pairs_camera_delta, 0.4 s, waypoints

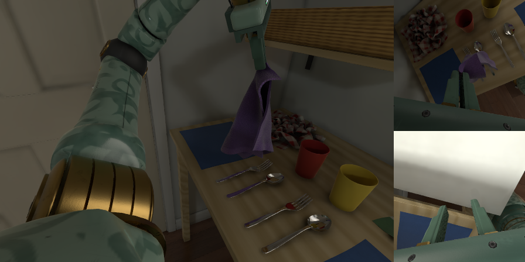R 361 337 -6, 0 86 52, -63 40 -67, 39. L 133 -145 400, 36 65 67, -33 76 -56, 4. Base. Head 69 31. Camera 484, 0 -85 -52

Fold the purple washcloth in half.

R: position x=+1 y=+0 z=+0 rotation rx=+0.1 ry=-0.2 rz=-0.1 | L: position x=+35 y=+40 z=-64 rotation rx=-5.5 ry=+2.0 rz=-0.8 grip=+2 | base forward=+0 left=+0 turn_left=+0.0
